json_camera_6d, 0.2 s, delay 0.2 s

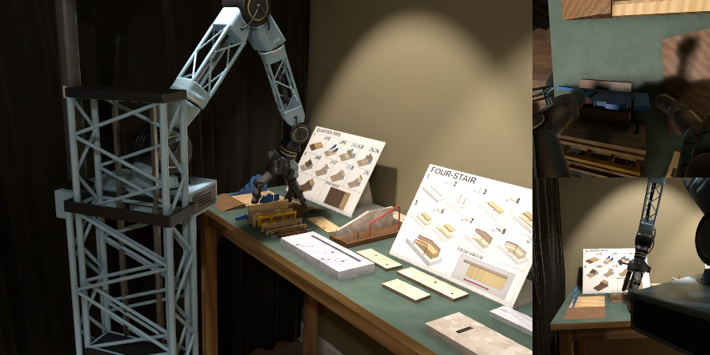R 17 81 2094, -32 88 34, 84 10 53, 99, tips 0 -63 176, 30 125 157, 0 60 178, -30 125 157. Camera 1505, 1 -97 -25
{"arm": {"position": [0.017, 0.081, 2.094], "rotation": [-0.430, -0.457, 0.778, 0.843, 0.105, 0.528], "gripper": 0.099, "thumb": [0.000, -0.063, 0.176], "index": [0.030, 0.125, 0.157], "middle": [0.000, 0.060, 0.178], "ring": [-0.030, 0.125, 0.157]}}

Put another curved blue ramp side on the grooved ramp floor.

{"arm": {"position": [0.017, 0.080, 2.094], "rotation": [-0.431, -0.456, 0.779, 0.843, 0.103, 0.527], "gripper": 0.080, "thumb": [0.000, -0.052, 0.176], "index": [0.030, 0.125, 0.157], "middle": [0.000, 0.049, 0.178], "ring": [-0.030, 0.126, 0.157]}}
